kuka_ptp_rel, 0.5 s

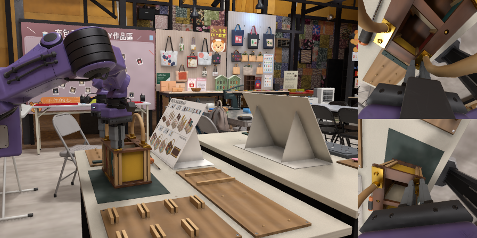R joints 120 44 66 121 -45 -93 -17, 410 -128 144, 0 0 -100, -91 -42 0, 15. L joints 137 22 49 114 -33 -71 20, 418 71 144, -1 -1 -100, -91 -42 1, 15. Torso joints 685. Base. Camera 142 -1082 363, 46 88 -14, 89 -46 0

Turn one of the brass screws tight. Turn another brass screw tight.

R: PTP_REL {A1 8.10, A2 -3.02, A3 -8.54, A4 -0.27, A5 1.89, A6 7.37, A7 40.13}
R: GRIP(3.5)
L: PTP_REL {A1 -8.81, A2 6.36, A3 8.87, A4 -0.19, A5 -6.77, A6 -9.40, A7 -36.24}
L: GRIP(6.9)
SET_base({forward 0.0, left 0.0, turn_left -0.04})
